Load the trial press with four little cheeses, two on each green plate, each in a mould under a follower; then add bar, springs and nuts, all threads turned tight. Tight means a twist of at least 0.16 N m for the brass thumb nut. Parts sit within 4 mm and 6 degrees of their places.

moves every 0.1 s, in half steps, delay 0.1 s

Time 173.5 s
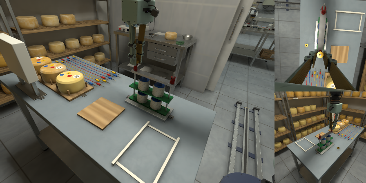C534 R507565408500600500437500423028e603424368

R501500502501584502500
R501500502501584502500
R501500502500584500500
R501500504500584500500
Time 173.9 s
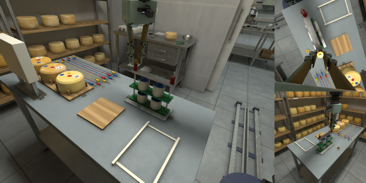C534 R507565408500600501404500471028e603424368

R501500504500586500500
R501500504500586500500
R501500502500584500500
R502500501500584500500
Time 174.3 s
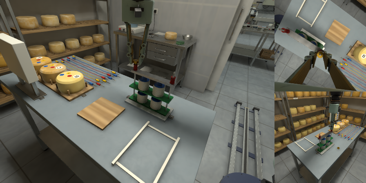C534 R506565408500600500405500532028e603424368

R503500503500584500500
R503500503500584500500
R503500503502584499500
R502500501502584499500
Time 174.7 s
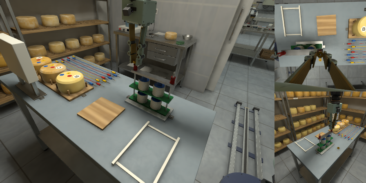C534 R506565408500600500434500575028e603424369

R502500501500584500500
R502500501500586500500
R502500501500586500500
R502498501500584500500
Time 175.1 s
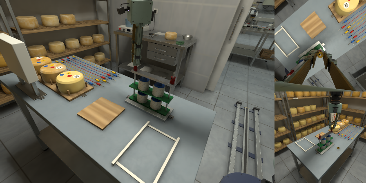C534 R506565408500600500489500599028e603424368

R502498501500584500500
R502498501500584500500
R502498501500584500500
R502498501500586500500
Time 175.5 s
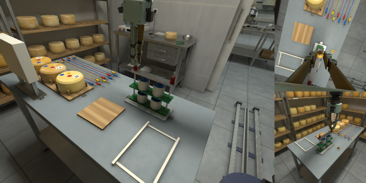C534 R506565408500600500548500588028e603424368

R502498501500586500500
R502498501500584500500
R502498501500584500500
R502498501500584500500
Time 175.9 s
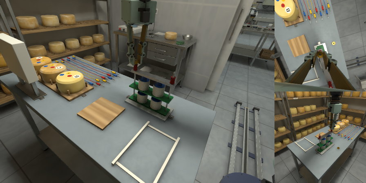C534 R506565409500600501590500544028e603424368

R502498501500584500500
R502498501500586500500
R502498501500586500500
R502498501501584502500
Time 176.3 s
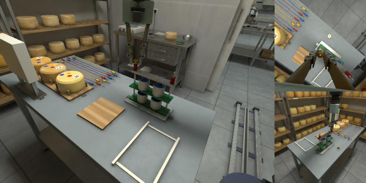C534 R507565409500600500597500477028e602424368

R502498501501584502500
R502498501500584500500
R501498502500584500500
R501498502500584500500
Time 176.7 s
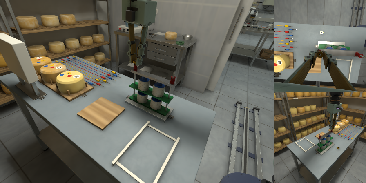C534 R507565409500600500567500426028e603424368

R501498502500584500500
R501498502500584500500
R501498502501584502500
R501498502501574502510
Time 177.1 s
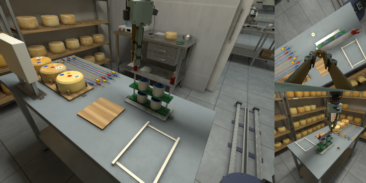C534 R507565408500600500520500402028e603424368

R501498502500546500500
hold
hold
R500500500500488500500
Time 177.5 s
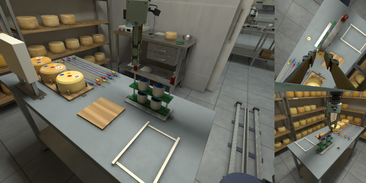C534 R507565409500600500485500401039e603424369

R500500500500458500500
R500500500500432500500
R500500500500420500500
R500500500500416500500
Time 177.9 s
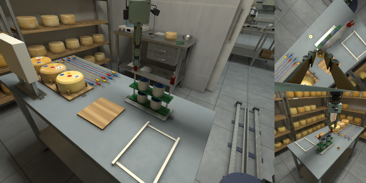C534 R507565409500600500511500401039e603424369

R500500500500416500500
R500500500500416500500
R500500500500416500500
R500500500500416500500
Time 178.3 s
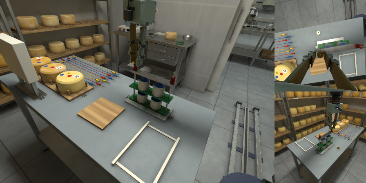C534 R507565409500600500567500425039e603424369

R500500500500418500500
R500500500500418500500
R500500500500418500500
R500500500500418500500
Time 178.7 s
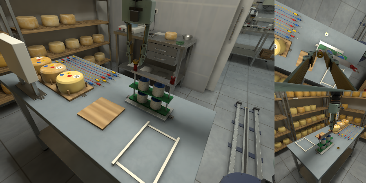C534 R507565409500600500599500485039e603424369

R500500500502418499500
R500500500502416499500
R499500498500416500500
R500500500500418500500
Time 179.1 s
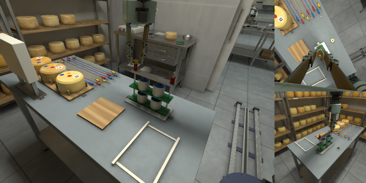C534 R507565409500600501590500544039e603424368

R500500500500418500500
R500500500499418498500
R500500500499418498500
R500500500500416500500
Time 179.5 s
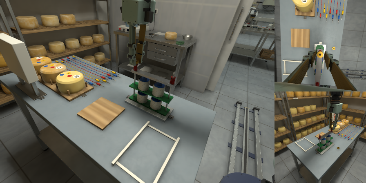C534 R507565409500600500549500587039e603424369

R500498500500416500500
R500498500500418500500
R500502500500418500500
R500500500500416500500
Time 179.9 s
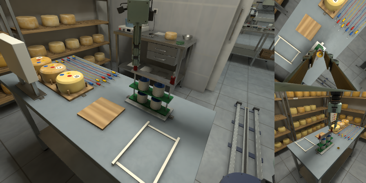C534 R507565409500600500490500600039e603424369

R500500500500416500500
R500500500500418500500
R500500500500418500500
R500500500500416500500
